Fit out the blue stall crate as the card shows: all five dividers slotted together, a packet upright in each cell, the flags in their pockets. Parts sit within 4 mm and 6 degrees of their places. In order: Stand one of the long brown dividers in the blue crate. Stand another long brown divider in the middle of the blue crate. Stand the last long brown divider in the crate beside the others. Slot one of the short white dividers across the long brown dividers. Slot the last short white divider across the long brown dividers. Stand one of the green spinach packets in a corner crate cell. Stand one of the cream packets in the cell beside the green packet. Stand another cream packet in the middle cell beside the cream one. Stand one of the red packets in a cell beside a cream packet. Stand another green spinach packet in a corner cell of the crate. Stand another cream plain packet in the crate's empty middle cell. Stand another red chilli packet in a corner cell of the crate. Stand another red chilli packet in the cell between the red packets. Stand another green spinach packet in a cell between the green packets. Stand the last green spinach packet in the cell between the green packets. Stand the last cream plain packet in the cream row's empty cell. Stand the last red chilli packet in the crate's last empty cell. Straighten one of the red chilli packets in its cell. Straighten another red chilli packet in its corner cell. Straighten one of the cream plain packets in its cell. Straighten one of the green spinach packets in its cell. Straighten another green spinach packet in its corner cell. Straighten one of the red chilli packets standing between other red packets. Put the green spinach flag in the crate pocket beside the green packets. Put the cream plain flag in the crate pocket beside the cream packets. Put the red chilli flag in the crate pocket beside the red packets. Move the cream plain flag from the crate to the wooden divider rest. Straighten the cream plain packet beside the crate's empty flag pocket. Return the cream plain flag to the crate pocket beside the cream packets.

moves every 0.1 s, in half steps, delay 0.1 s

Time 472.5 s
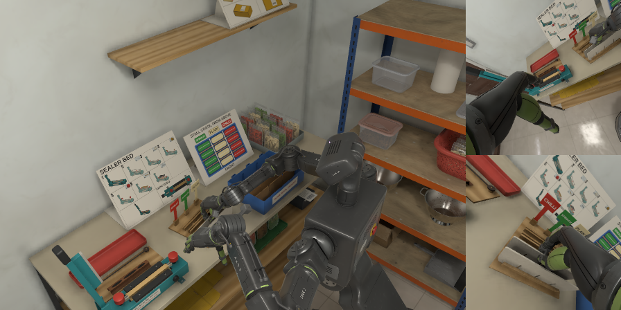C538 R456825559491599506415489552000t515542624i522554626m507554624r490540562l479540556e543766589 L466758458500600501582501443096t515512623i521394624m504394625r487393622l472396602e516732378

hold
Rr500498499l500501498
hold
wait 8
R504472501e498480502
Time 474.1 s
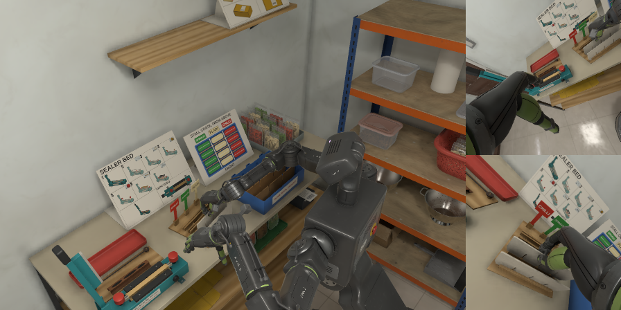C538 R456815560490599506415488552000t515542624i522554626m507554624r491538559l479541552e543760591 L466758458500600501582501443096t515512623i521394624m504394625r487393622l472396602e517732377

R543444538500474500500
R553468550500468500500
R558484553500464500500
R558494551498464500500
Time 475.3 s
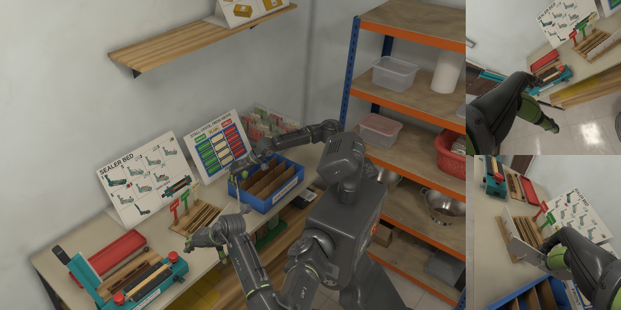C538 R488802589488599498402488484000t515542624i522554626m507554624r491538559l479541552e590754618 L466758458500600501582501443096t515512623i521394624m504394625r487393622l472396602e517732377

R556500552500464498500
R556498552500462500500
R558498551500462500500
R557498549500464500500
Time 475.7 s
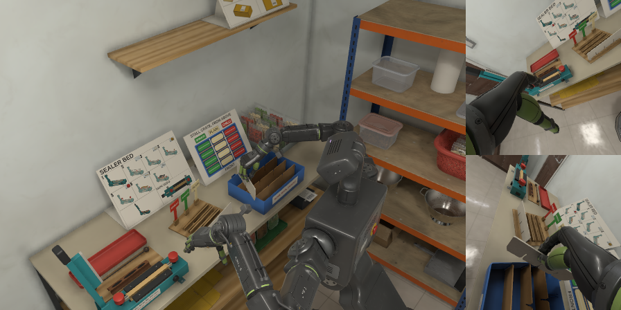C538 R500802600489599495410488458000t515542624i522554626m507554624r491538559l479541552e601757619 L466758459500600501582501443096t515512623i521394624m504394625r487393622l472396602e517732377

R555498550500464500500
R551498547500466500500
R545500542500468498500e504500499
R538502535500474498500e500496500
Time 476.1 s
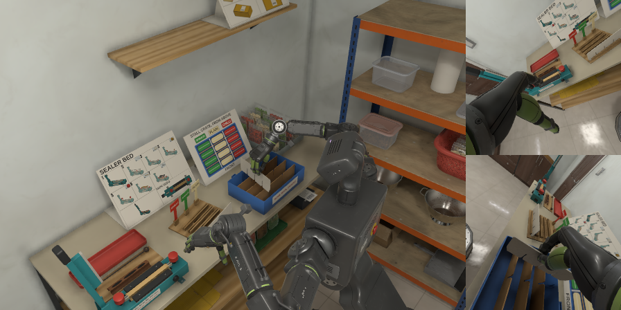C538 R512802611490599492424487436000t515542624i522554626m507554624r491538559l479541552e607759619 L466758459500600501582501443096t515512623i521394624m504394625r487393622l472396602e517732377

R528504527500482500500
R517502515500490500500
hold
hold
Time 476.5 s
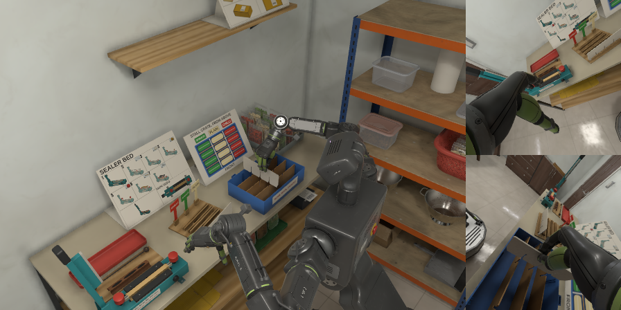C538 R519802617491599490434487426000t515542624i522554626m507554624r491538559l479541552e607759619 L466758459500600501582501443096t515512623i521394624m504394625r487393622l472396602e516732377

hold
hold
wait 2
R500500498
hold
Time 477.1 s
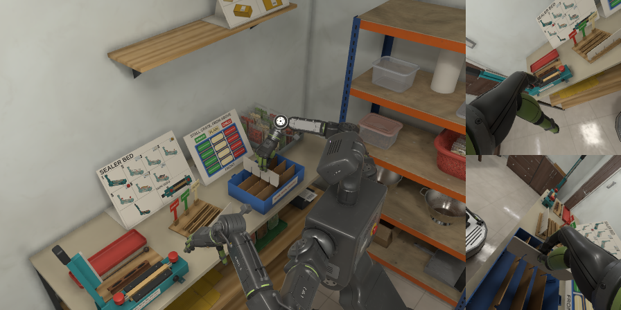C538 R519802617491599490435487425000t515542624i522554626m507554624r491538559l479541552e607759619 L466758459500600501582501443096t515512623i521394624m504394625r487393622l472396602e516732377

hold
hold
R496500501500496498500
R495502503499494496500
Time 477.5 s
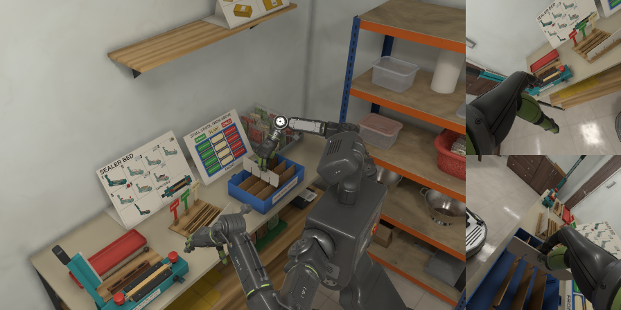C538 R518803617492599490435487425000t515542624i522554626m507554624r491538559l479541552e606759619 L466758459500600501582501443096t515512623i521394624m504394625r487393622l472396602e516732377

R496510503
R500518500
R502514500
hold
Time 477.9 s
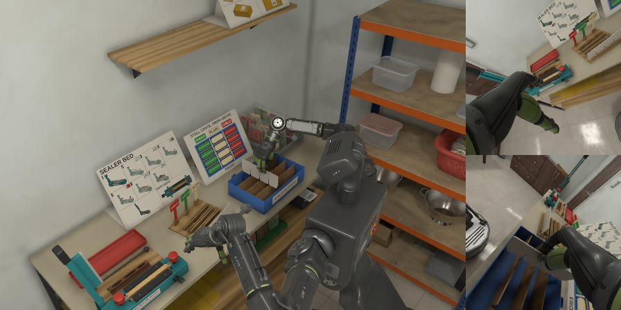C538 R518806617493599490436488424000t515542624i522554626m507554624r491538559l479541552e604760619 L466758459500600501582501443096t515512623i521394624m504394625r487393622l472396602e516732377

hold
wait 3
R502502502
R504508501
R504514499
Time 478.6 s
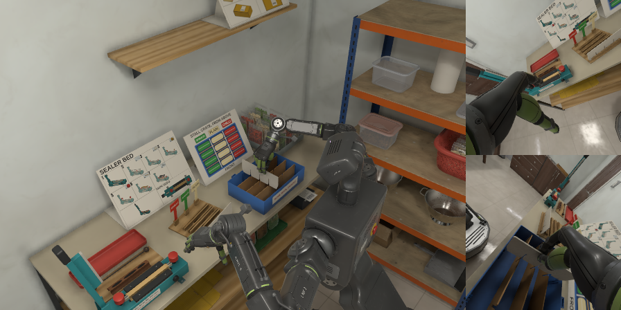C538 R518806617493599490436488424000t515542624i522554626m507554624r491538559l479541552e604761619 L466758459500600501582501443096t515512623i521394624m504394625r487393622l472396602e516732377

R502520500
R502522500
R502524500
R502522500500498500500
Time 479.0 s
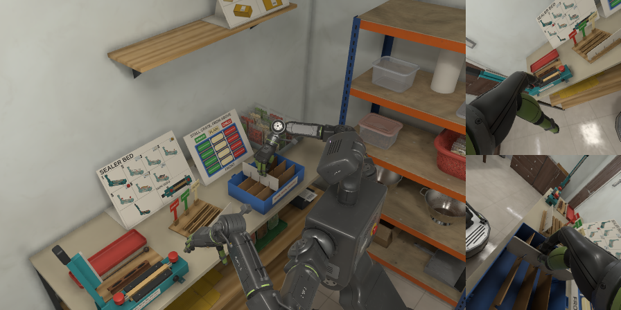C538 R518811617493599490436488424000t515542624i522554626m507554624r491538559l479541552e604762619 L466758459500600501582501443096t515512623i521394624m504394625r487393622l472396602e516732377

hold
R500502500
hold
R502498498
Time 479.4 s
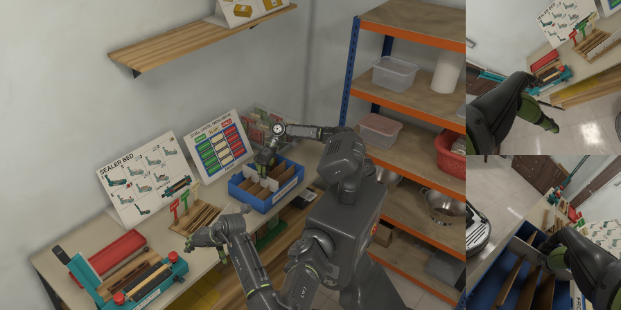C538 R518814618494599490437488423000t515542624i522554626m507554624r491538559l479541552e603764618 L466758459500600501582501443096t515512623i521394624m504394625r487393622l472396602e516732377

hold
R502498500
hold
hold
R502508500
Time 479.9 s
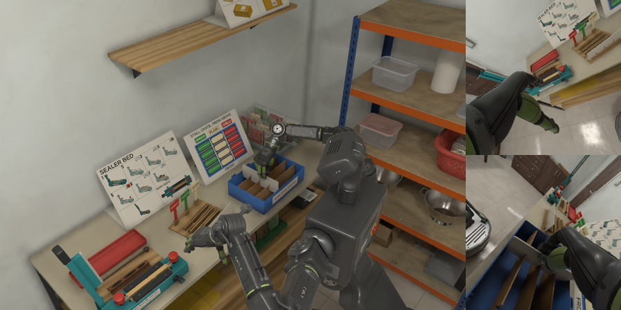C538 R518814617494599490437488423000t515542624i522554626m507554624r491538559l479541552e603764618 L466758459500600501582501443096t515512623i521394624m504394625r487393622l472396602e516732377

R502522500500502498500
R502536500
R500544500e494508499
R502540500e496508499
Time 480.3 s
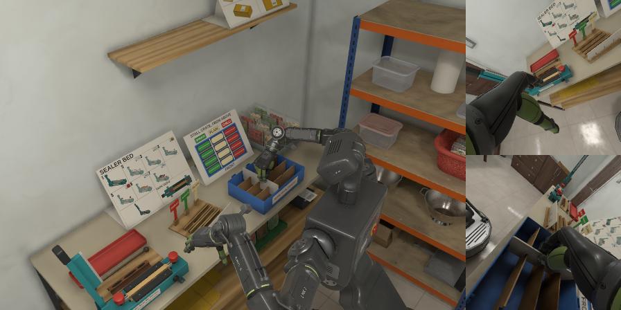C538 R518820617495599489436488424000t515542624i522554626m507554624r491538559l479541552e603766618 L466758459500600501582501443096t515512623i521394624m504394625r487393622l472396602e516732377

R502526500
R502514500
hold
hold
